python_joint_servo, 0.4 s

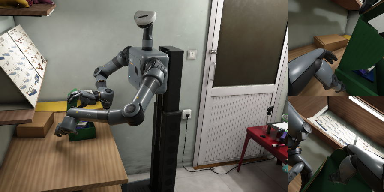R joints 38 45 -86 119 -52 -83 103, 498 -13 213, 81 7 -59, 59 7 81, 46, tips 17 16 124, 26 77 124, 6 78 125, -15 78 121. L joints 37 44 -51 89 102 -46 -3, 536 34 63, -44 -53 -73, -77 64 0, 78, tips 17 0 123, 28 -94 125, 6 -94 124, -17 -94 121. Torso joints 729. Base. Camera 639 1490 807, -34 -88 -34, -94 35 4
right.servo_j([0.671, 0.791, -1.498, 2.078, -0.903, -1.442, 1.804])
right.gripper.move(0.046)
right.move_thumb(0.017, 0.016, 0.124)
right.move_index(0.026, 0.077, 0.124)
right.move_middle(0.006, 0.078, 0.125)
right.move_ring(-0.015, 0.078, 0.121)
left.servo_j([0.648, 0.771, -0.891, 1.549, 1.789, -0.797, -0.055])
left.gripper.move(0.078)
left.move_thumb(0.017, 0.000, 0.123)
left.move_index(0.028, -0.094, 0.125)
left.move_middle(0.006, -0.094, 0.124)
left.move_ring(-0.017, -0.094, 0.121)
torso.move(0.729)
base.move(0.000, 0.000, 0.000)

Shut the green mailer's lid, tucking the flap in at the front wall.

right.servo_j([0.720, 0.824, -1.331, 2.337, -0.456, -1.502, 1.577])
right.gripper.move(0.045)
right.move_index(0.026, 0.076, 0.124)
right.move_ring(-0.016, 0.078, 0.121)
left.servo_j([0.648, 0.773, -0.891, 1.553, 1.787, -0.796, -0.052])
left.move_thumb(0.017, 0.001, 0.123)
left.move_index(0.028, -0.094, 0.124)
left.move_middle(0.006, -0.093, 0.124)
left.move_ring(-0.016, -0.094, 0.121)
